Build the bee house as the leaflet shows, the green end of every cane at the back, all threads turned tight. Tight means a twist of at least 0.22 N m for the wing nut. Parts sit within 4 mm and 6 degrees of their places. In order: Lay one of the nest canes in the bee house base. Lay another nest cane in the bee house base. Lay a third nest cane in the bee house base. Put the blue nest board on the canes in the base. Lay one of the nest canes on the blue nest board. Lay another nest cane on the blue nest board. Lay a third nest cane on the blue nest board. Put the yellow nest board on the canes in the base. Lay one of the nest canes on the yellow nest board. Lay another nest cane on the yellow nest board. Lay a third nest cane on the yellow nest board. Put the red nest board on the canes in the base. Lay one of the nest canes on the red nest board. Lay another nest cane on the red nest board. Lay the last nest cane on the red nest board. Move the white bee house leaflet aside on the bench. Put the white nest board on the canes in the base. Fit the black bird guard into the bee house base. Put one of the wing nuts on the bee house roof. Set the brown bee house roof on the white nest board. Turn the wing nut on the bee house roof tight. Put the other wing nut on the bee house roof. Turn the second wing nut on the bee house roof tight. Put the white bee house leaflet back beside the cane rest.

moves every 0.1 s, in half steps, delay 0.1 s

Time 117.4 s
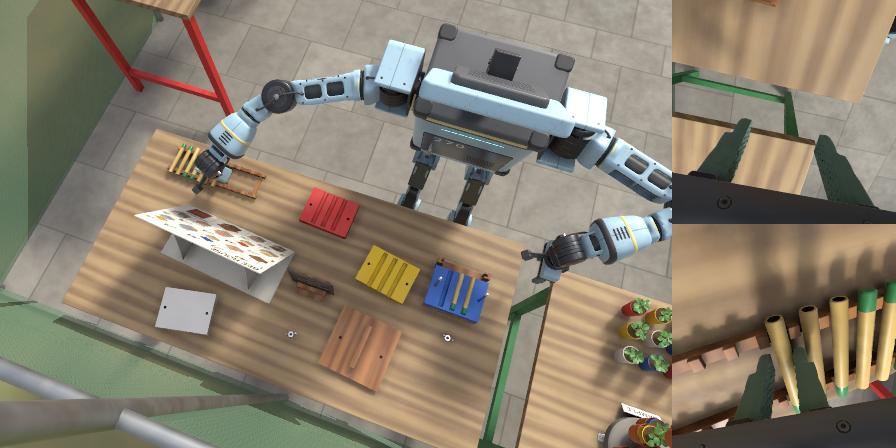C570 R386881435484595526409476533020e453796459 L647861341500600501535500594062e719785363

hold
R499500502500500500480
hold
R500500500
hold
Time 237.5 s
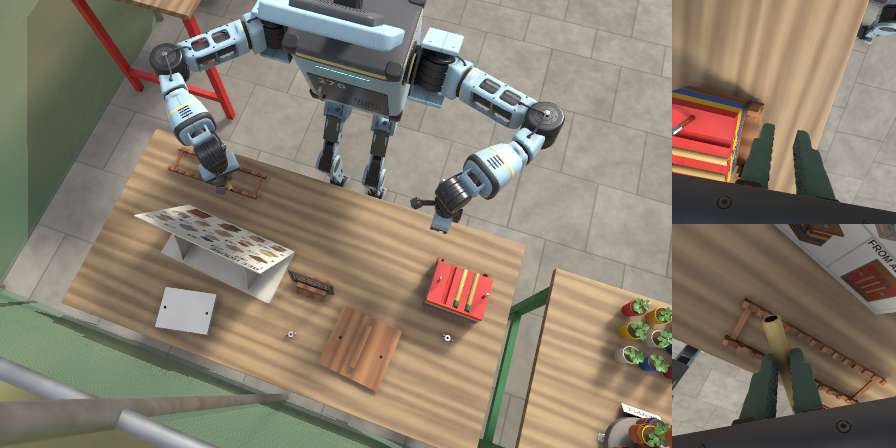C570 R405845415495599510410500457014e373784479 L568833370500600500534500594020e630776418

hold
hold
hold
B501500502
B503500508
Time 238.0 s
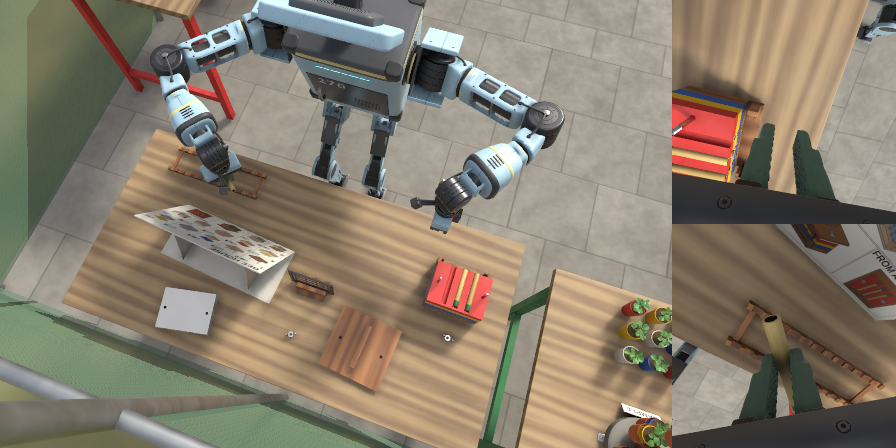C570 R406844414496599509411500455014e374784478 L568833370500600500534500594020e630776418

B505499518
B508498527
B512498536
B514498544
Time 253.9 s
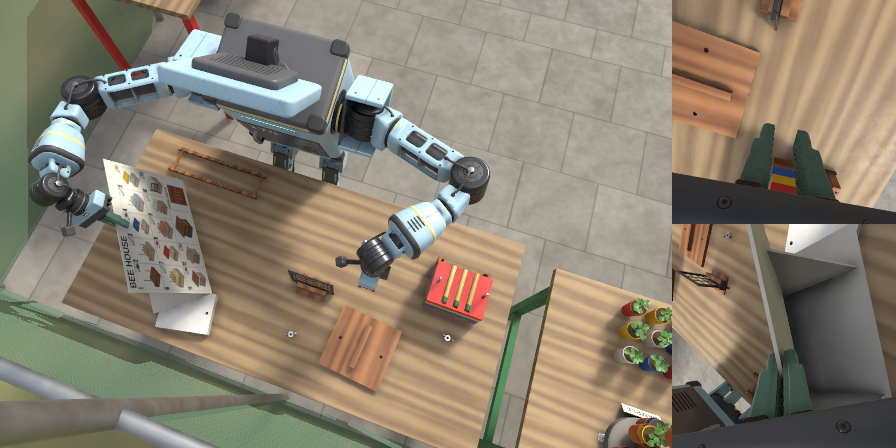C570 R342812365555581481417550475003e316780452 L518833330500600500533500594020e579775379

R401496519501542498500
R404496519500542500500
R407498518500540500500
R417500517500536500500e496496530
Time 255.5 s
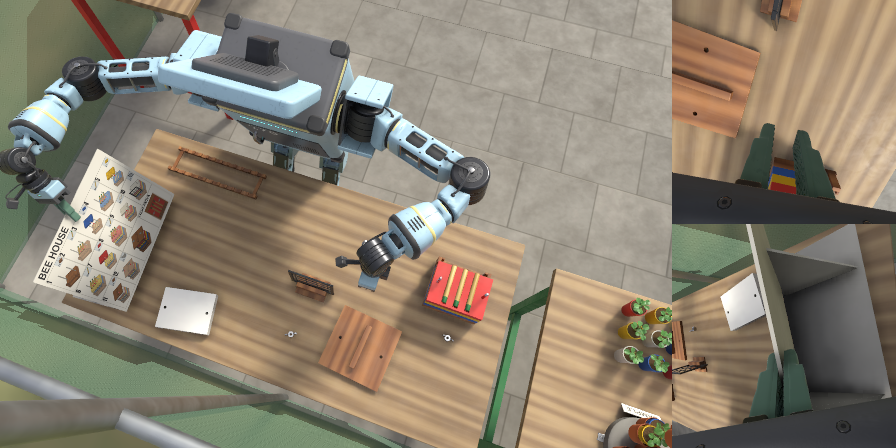C570 R306816372537581455416550522003e313782468 L518833330500600500533500594020e579776379

R502544501499500497500
R502538501
R500524500
R500510500
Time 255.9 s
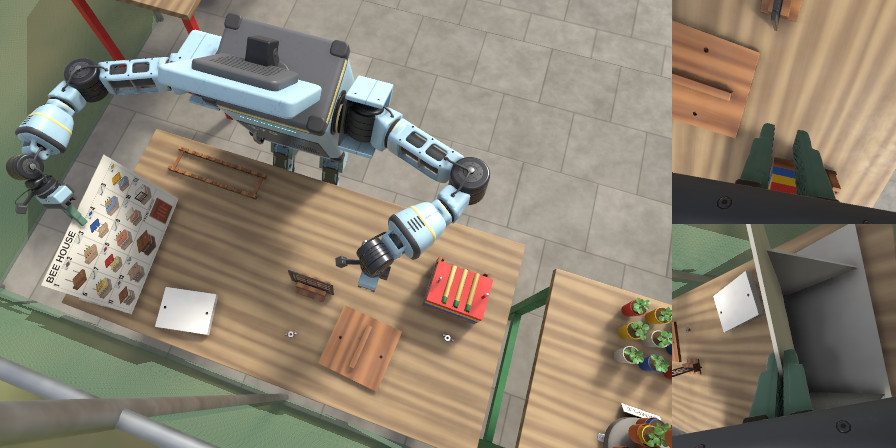C570 R306825371537581454417551522003e313785469 L518833330500600500533500594020e579776379

hold
hold
hold
R500504500499500502540 L500500500500500500534
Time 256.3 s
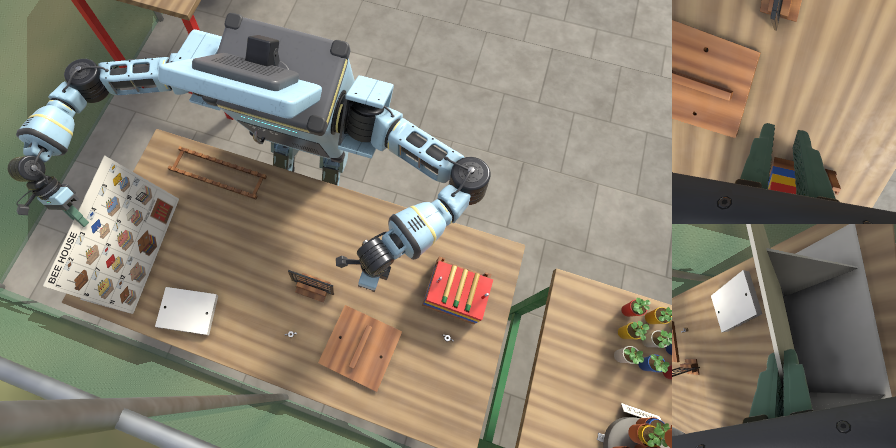C570 R306826371537581455417550522003e313785468 L518833330500600500533500594020e579776379

R500504500499500502540
R500502500498502499540
R500500500498502499531
R500498500500500500500
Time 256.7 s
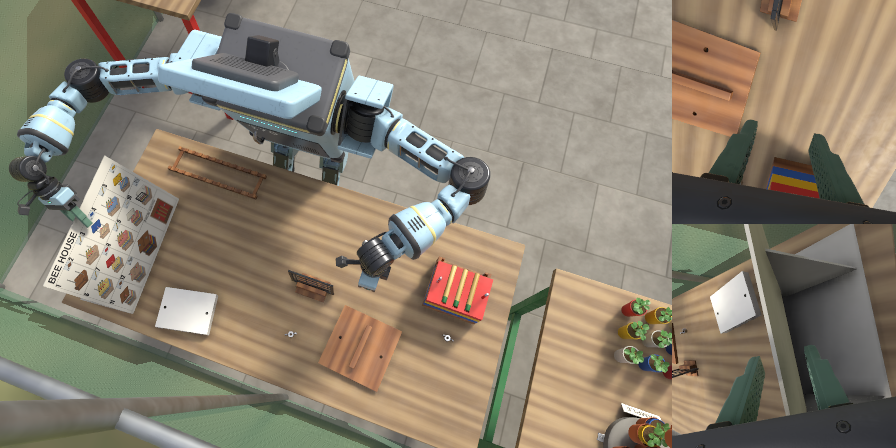C570 R306827371536581454417550523047e313785469 L518833330500600500533500594054e579776379

hold
R500500500
hold
R499492502
R498478503
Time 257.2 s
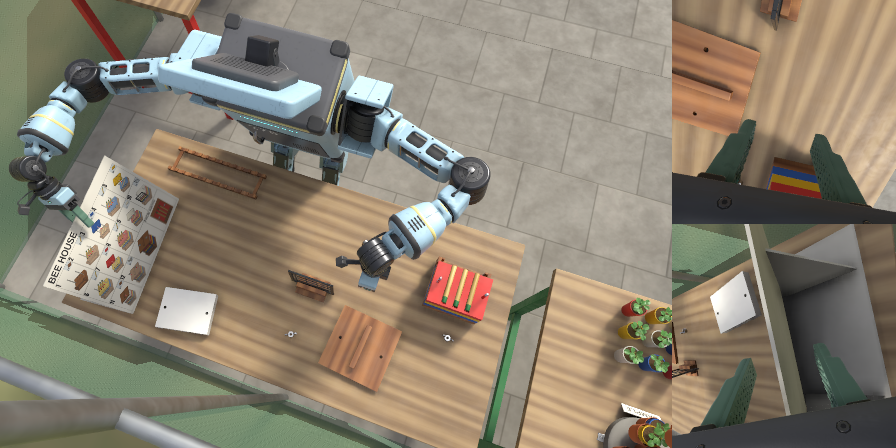C570 R306826371536581454416550522056e313785469 L518833330500600500533500594054e579776379

R497458505
R495436504
R504434493496498502500 L476506498503490502500
R522448473490496506500 L434518494509472505500
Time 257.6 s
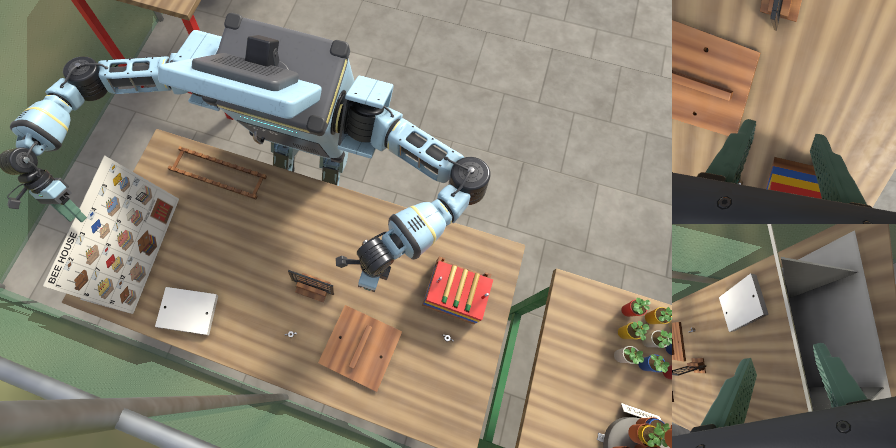C570 R306814372536581453416550521056e313783468 L516834330499600501530500595054e577775377

R532468456486494508500 L404526491513460510500
R537482447484494507500e503490483 L394528492514456512500e435486444
R541492449484494507500 L394528492514456512500
R541496452484496507500 L394528492511458513500
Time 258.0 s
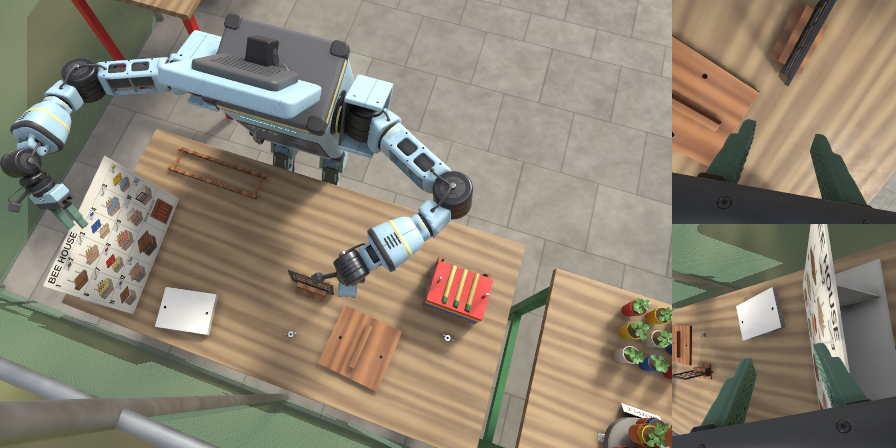C570 R314809361534577446412547512056e314781465 L494840328490599509499491600054e563773365

R541510452487496506500 L393528489510458515500
R540522454491496504500 L391526488509458517500
R540538454494496503500 L391528488507460516500e434508467
R540552454496496502500 L394528488507462516500
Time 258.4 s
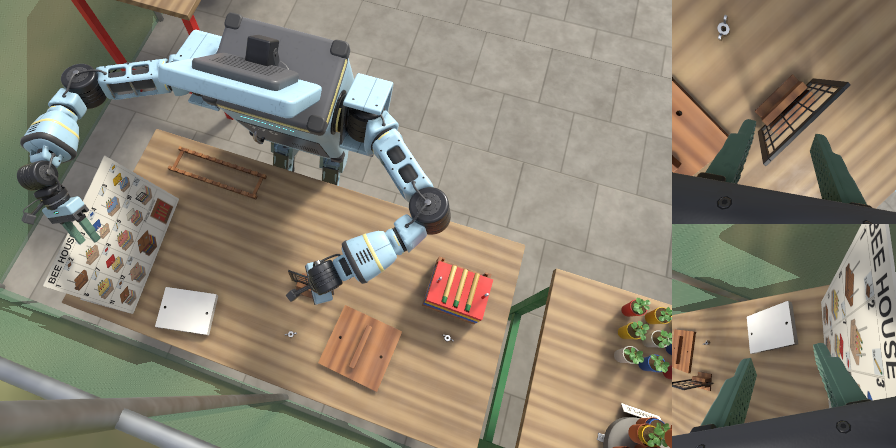C570 R323814351532574442410544506056e314782459 L470846326477597511470482594054e549775357

R541562457499496502500 L392526487506462517500
R540576458504498500500 L392528487506462517500
R542578459504498500500 L393526485504464516500
R542580459504496500500 L394526483502466517500
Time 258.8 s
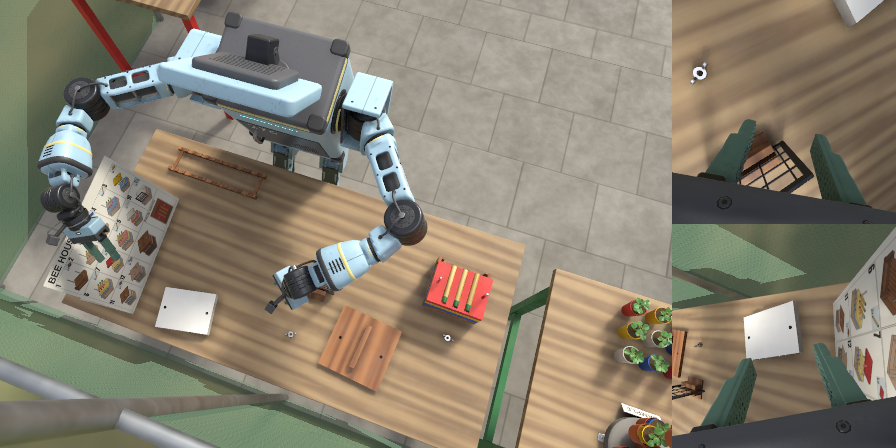C570 R332829341533576444410543505056e316786450 L446852324463593507447473581054e534780351

R539578460503494499500 L394526483499464518500e427510486
R539572460502494501500 L394526483497464517500e424508488
R538568462502494501500e523524448 L394526483497464514500
R538566462502492501500e527524449 L395526481497464514500
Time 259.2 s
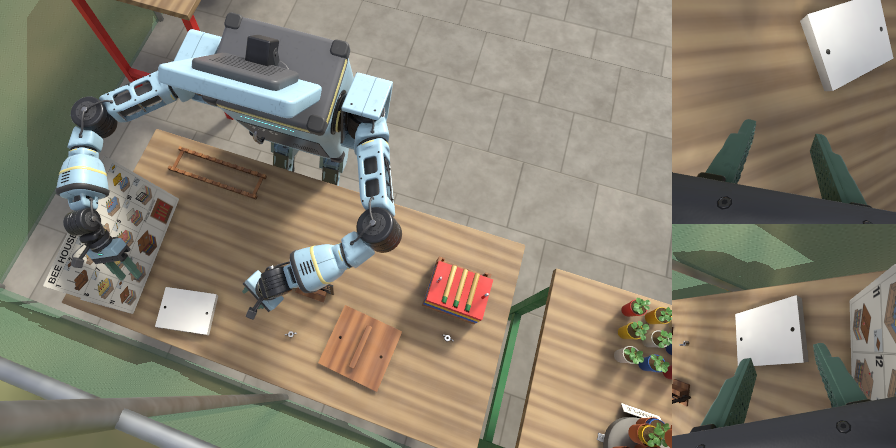C570 R341846333536577447410543501056e321793438 L423859320453588495431467564054e517783349

R537562459499490502500 L395524481494464515500
R538568462501490503500 L399530483492464514500
R535560463499492502500 L401524480492466514500
R533554466500492500500 L409522482491468511500
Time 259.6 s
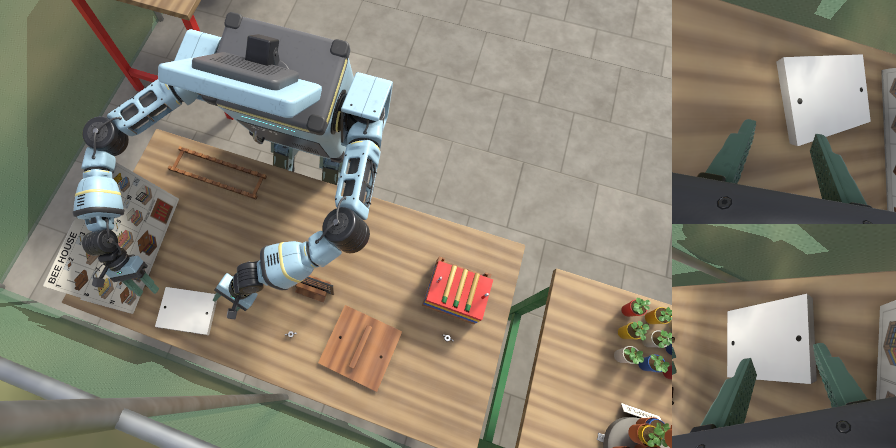C570 R349859325539577450409542495056e326798429 L403864317448583480421462548054e501785350

R528546472500494500500 L427520486492474509500
R521530480499496502500 L450512487494482506500
R510516490 L474506490496488502500
R505506496500498500500 L490500497
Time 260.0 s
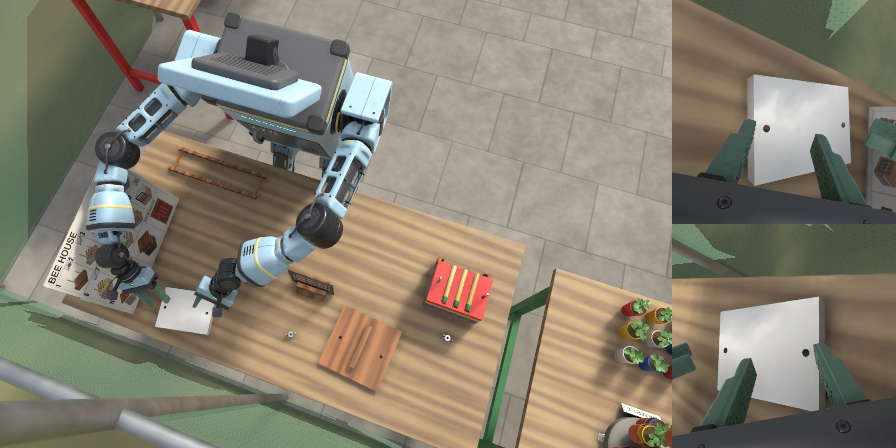C570 R354868319540577451410542491056e334805421 L388868314448579467416459535054e482790356

hold
hold
L501500498
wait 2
R500498500 L501500498
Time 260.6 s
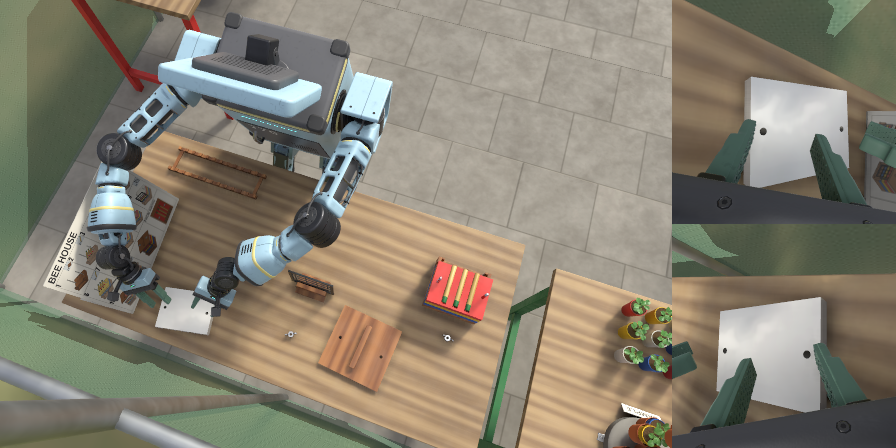C570 R354868319541577452410542491056e335805420 L388868314448578466416459535054e482790356

hold
hold
hold
R500510500500500500497 L499512502
R500520500 L496524502
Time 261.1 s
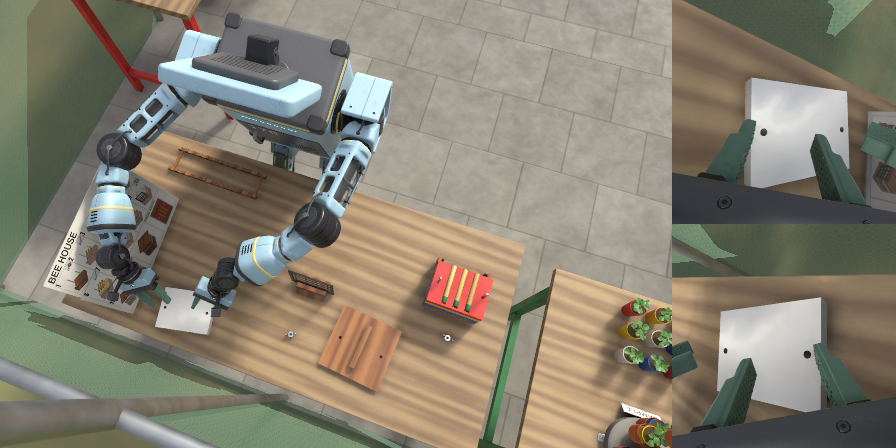C570 R354868319541577452410542491056e335805421 L388868314448578466416459535054e482790356

R502536501502502501500 L495542504500502500500
R502544501 L494550503
R506544501 L493548505
R507530500499500502500 L489536503
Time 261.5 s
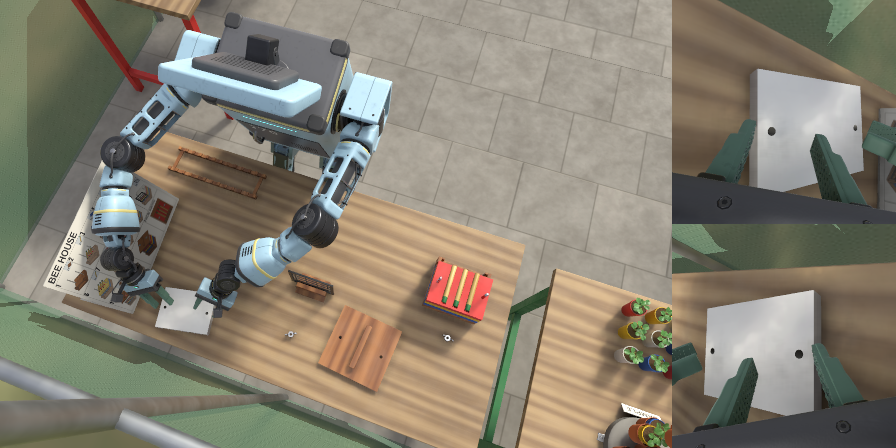C570 R355875320540578452409542492053e337809420 L387876315448578467416459535054e480796357

R510516499 L488520500
R512506500 L489508503
L491500504
hold
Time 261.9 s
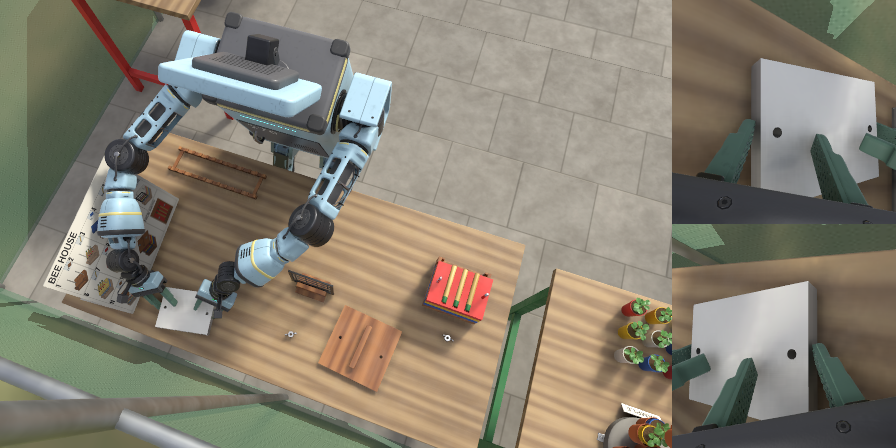C570 R355879319539578451409540492055e338811419 L386881315448579466416460535055e477801359

hold
R510490499 L491488504
R510476499 L493476505
R513458498 L494456503
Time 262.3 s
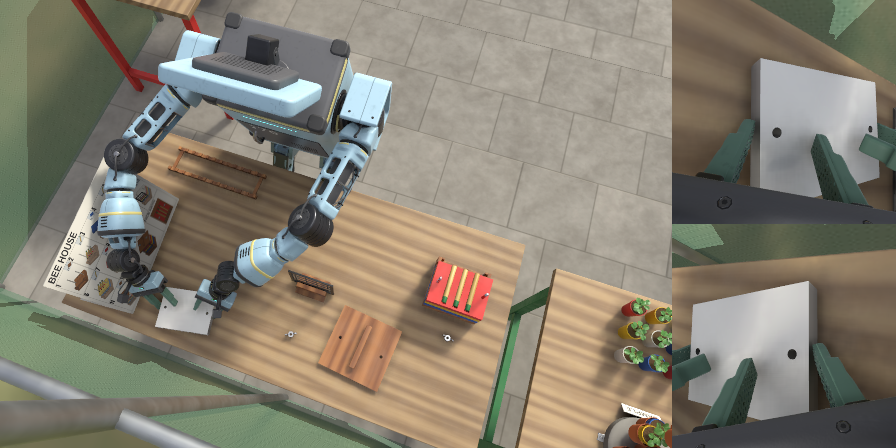C570 R355878319538579451409540493055e337809420 L385880315449579466415460535055e477799359

R519448499499500497500 L501446503501504503500
R542446503499506497500 L523442500501512503500
R569448505499514497500 L548446497501518503500
R587452506499518497500e489440498 L564450493500522504500e582456469
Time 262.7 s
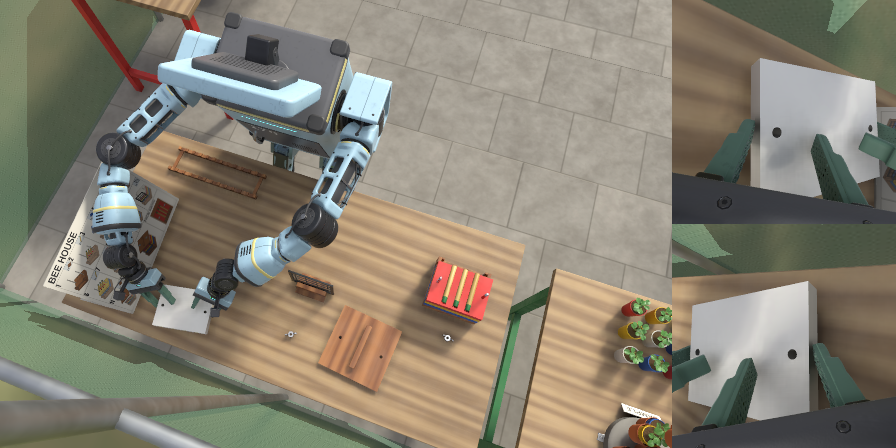C570 R360868320536579450408540497055e333801422 L390870314448579469417460539055e487790354

R594456508499520497500 L571454492500524504500
R596460509500520496500 L571456492501524503500
R594460508500520496500 L571458492501524503500
R595458506499520497500 L569456491500524504500
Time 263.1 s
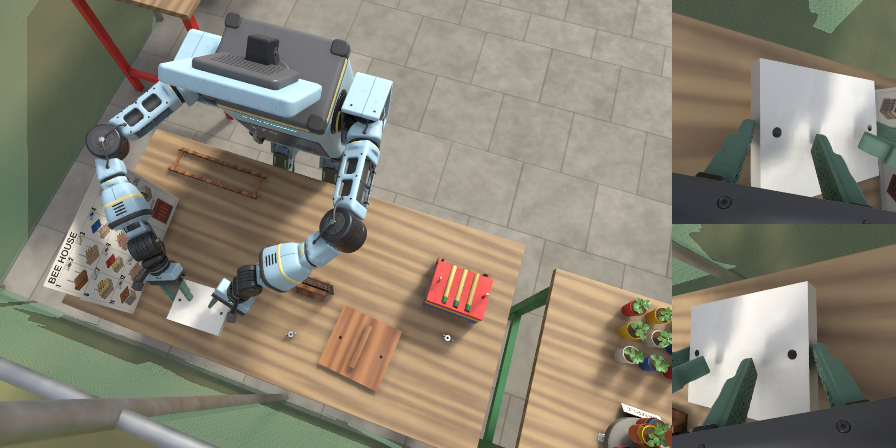C570 R378859322528578445409540512055e334788418 L407861312443579477424460552055e507785349

R595456506499520497500 L571456492501524503500
R595456506499520497500 L570456494501524503500
R594458505498520499500 L568458493501524503500
R594458505498520499500e546480460 L567458495501524503500
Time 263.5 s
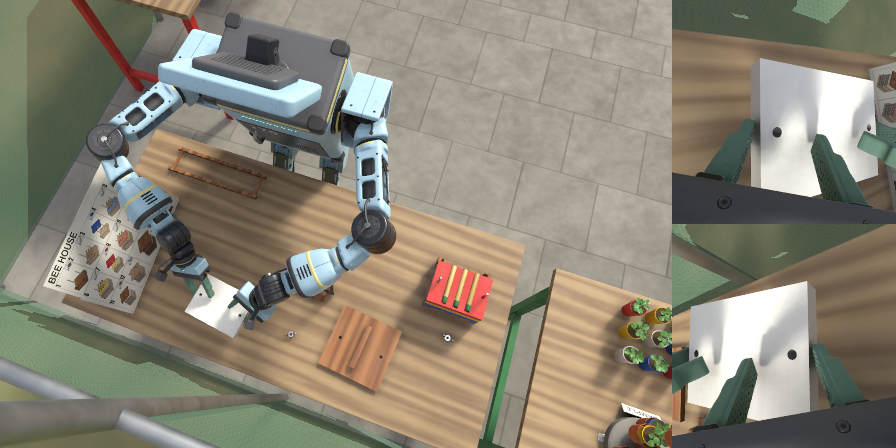C570 R397850324518579441413540527055e341782411 L423852309440579487434460564055e525786349

R592458504499520497500e553478459 L567458495501524503500
R593456503499520497500e561478459 L567458495501524503500
R593454503498520499500e567478460 L567456495501524503500
R592460504498520499500e571482460 L566462497501524503500
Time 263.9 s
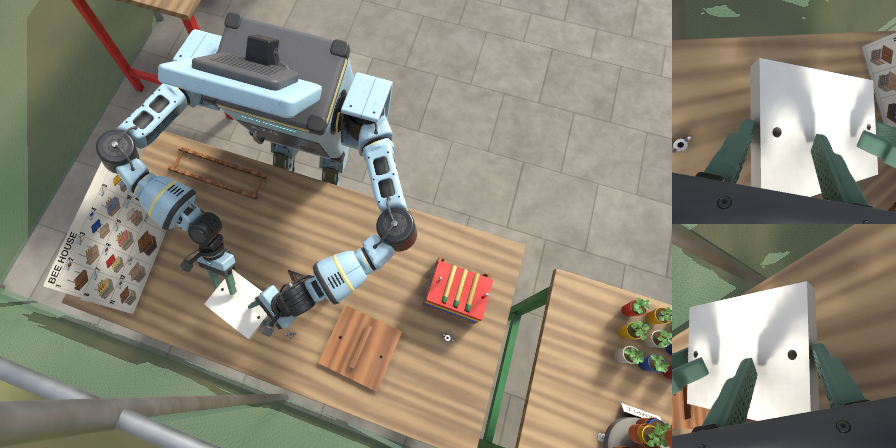C570 R414842325509579439417540539055e350778405 L437844307439579496444460573055e535786351

R591456502497520498500e576478463 L565458496501524503500
R590456501498520496500e581478468 L564458497502524501500
R585456500497520498500 L561458498502524501500
R576464500498516499500 L553466500502522501500
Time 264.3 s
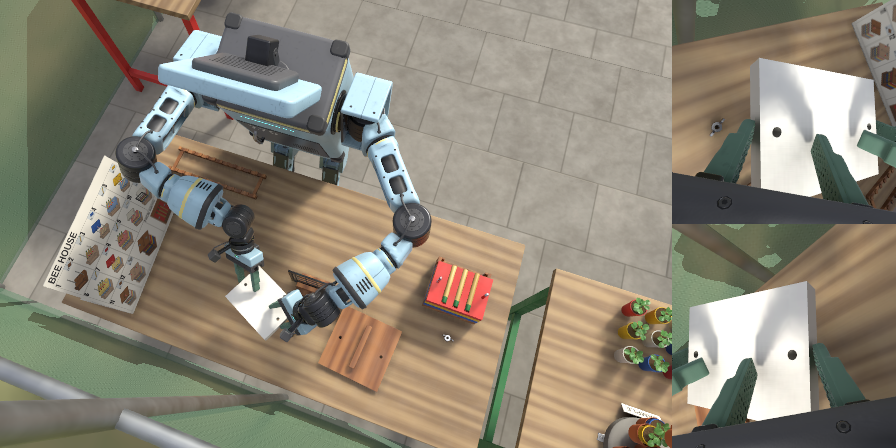C570 R432834326499579438425540552055e367774397 L453836304439579506457460581055e543785354

R564476500498514499500 L545478503503518502500
R548484497497510498500 L529486503503512502500
R532492497497506498500 L516496504502510501500
R515496497 L505500507
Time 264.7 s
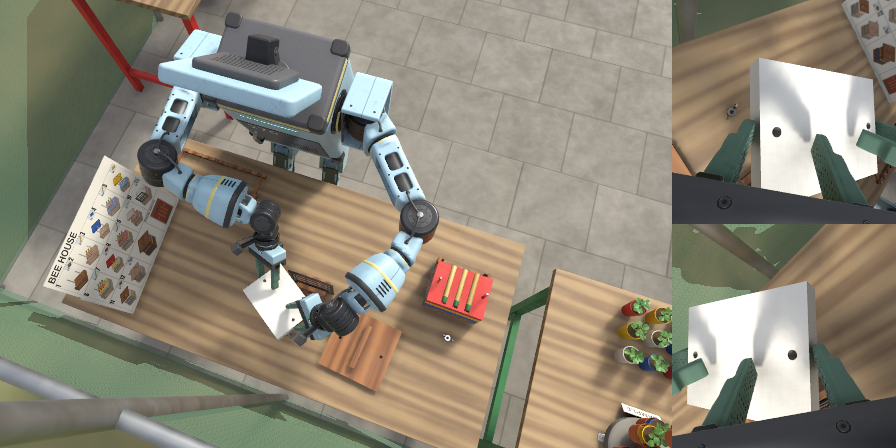C570 R447829327492579439431540561055e383772393 L464831303440579513466460585055e547785355

hold
hold
hold
B500501502
B500502504
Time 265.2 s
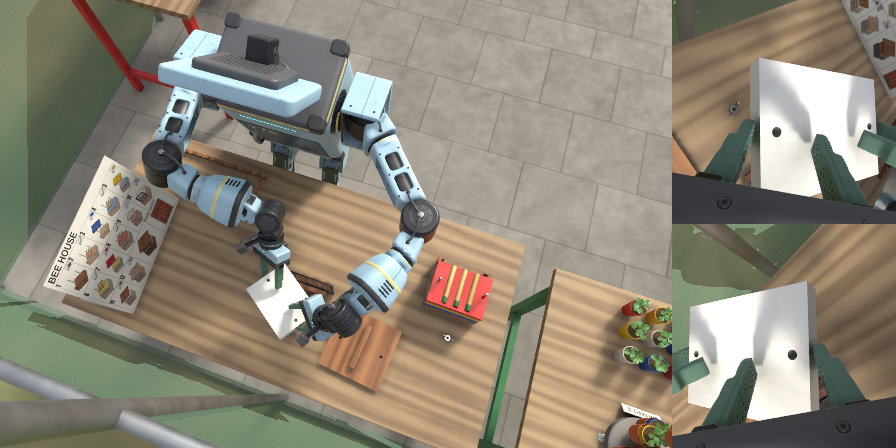C570 R448829328491579439432540561055e383772393 L465831303440579514467460586055e547785355

B501504506
B501505509
B501506511
B502507513
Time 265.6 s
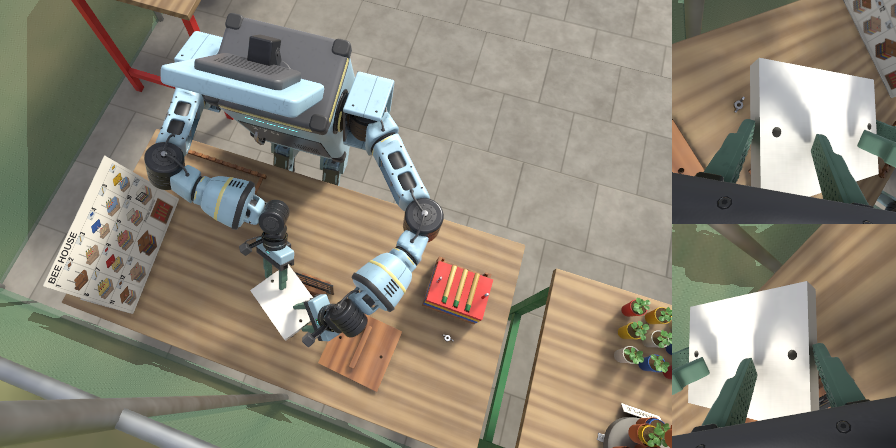C570 R452829326493579439430540560055e387772390 L470831302440579513465460585055e552785357

R503496495 B502508514
B502508516
B502509516
B502509516
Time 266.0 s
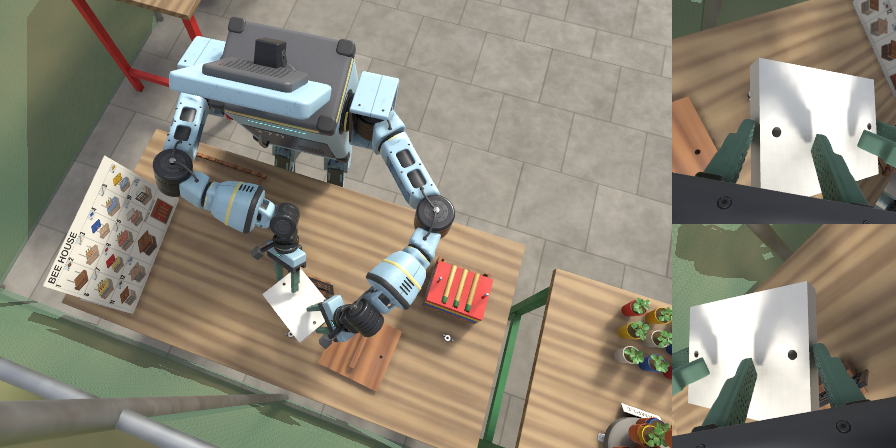C570 R460829325495579439428540557055e392772386 L479831301439579510462460583055e558785358

B502509516
B501508516
B501507515
B502507513
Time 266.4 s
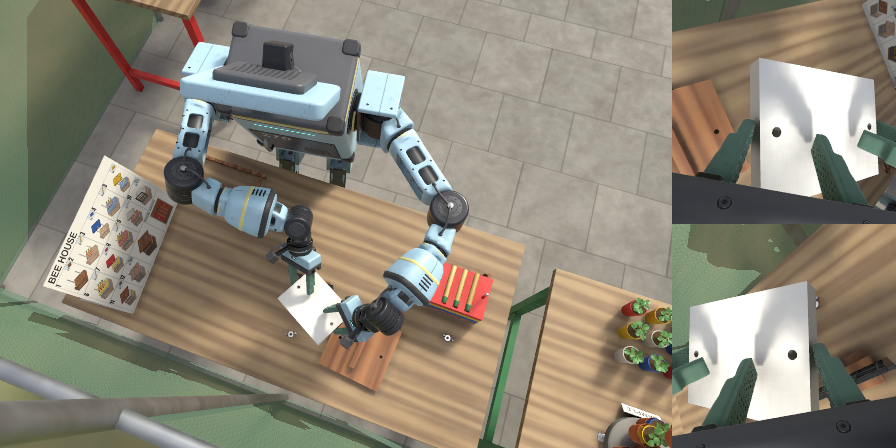C570 R471829323498579438425540553055e399772380 L491831300439579507458460581055e566785361

B502506511
B501505508
B500503506
B500502504
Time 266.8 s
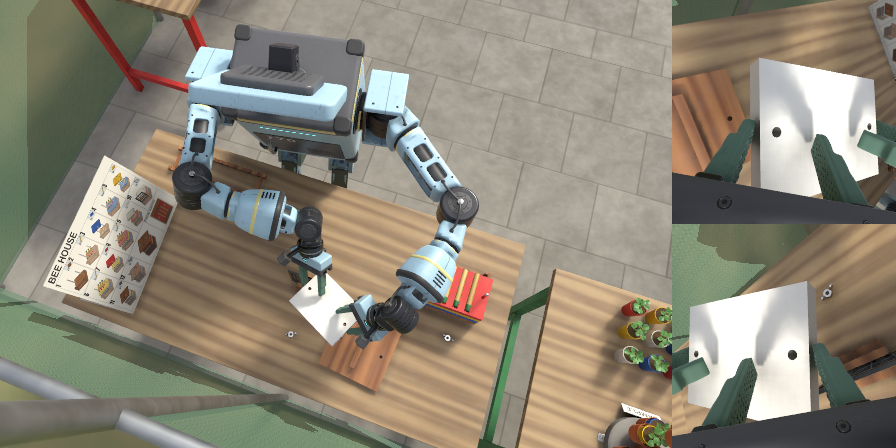C570 R478829322501579438423540550055e405772377 L499831300438579505455460580055e573785364

hold
B500501502
B501502504
B501504507
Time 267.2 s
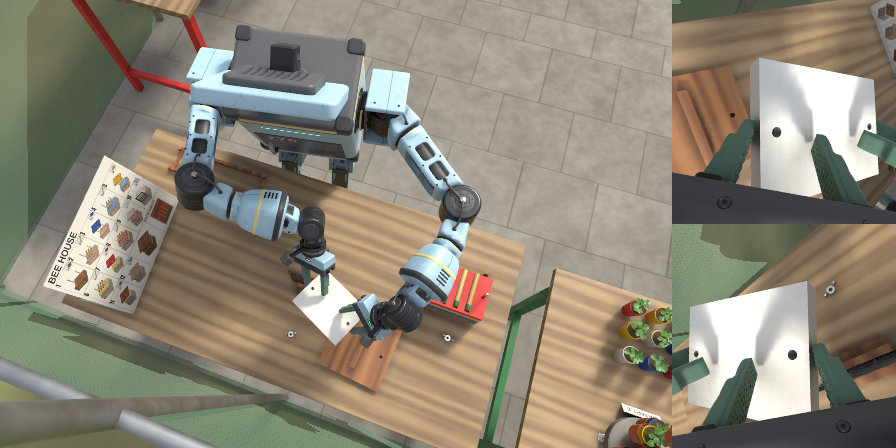C570 R480829322501579438423540550055e406772376 L500831300438579505454460579055e574785364

B501505509
B501506512
B502508514
B502508515
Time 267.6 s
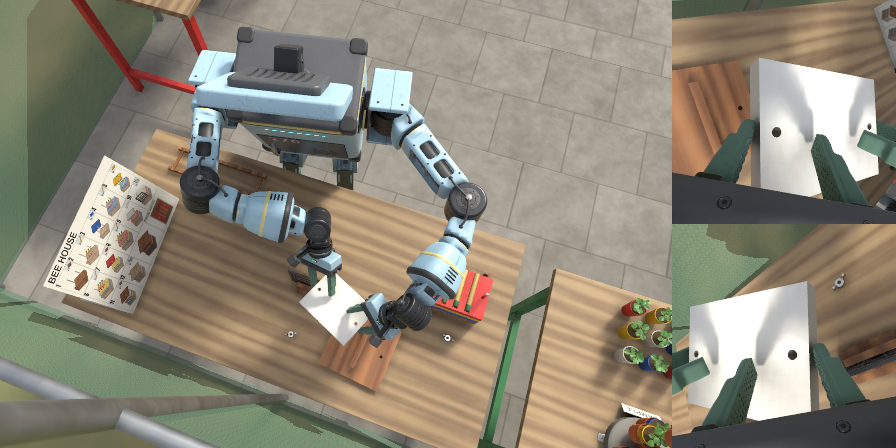C570 R485829321503579438422540548055e410772374 L507831300438579503452460578055e578785366

B502508515
B502509516
B502509516
B502509516
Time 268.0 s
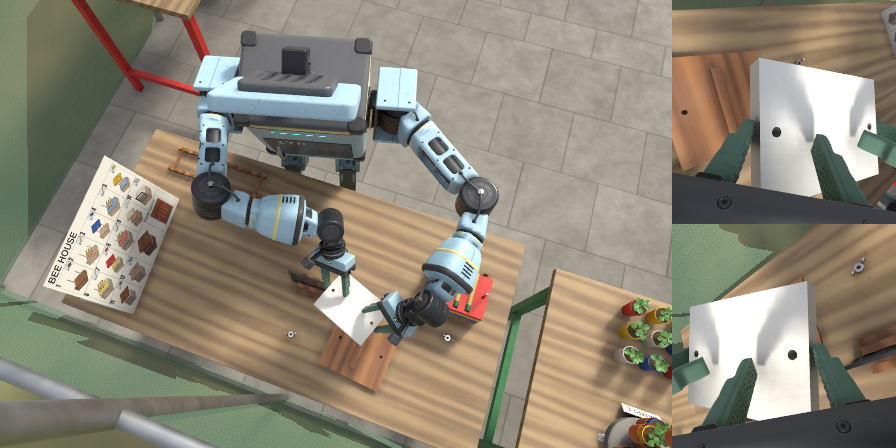C570 R497829321506579439419540543055e420772368 L519831301438579499448460575055e588785371

B501508515
B501507513
B501506512
B501505510
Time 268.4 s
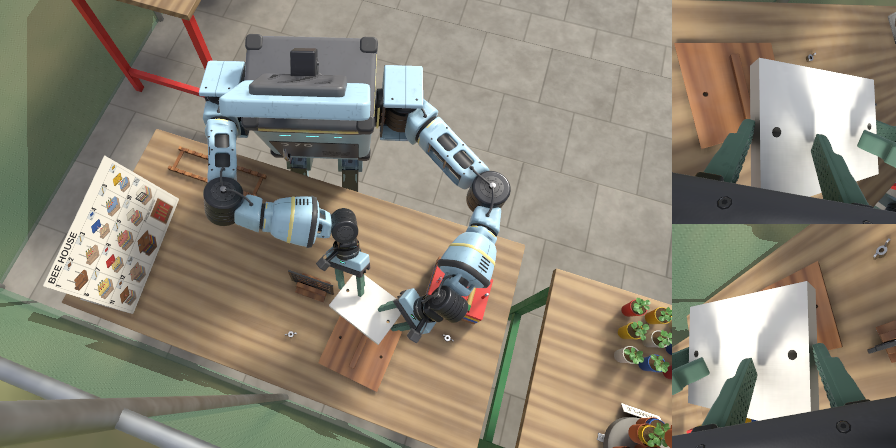C570 R505829321508579439418540540055e425772366 L528831302438579497445460573055e593785374

B501504507
B501503504
hold
B500501502
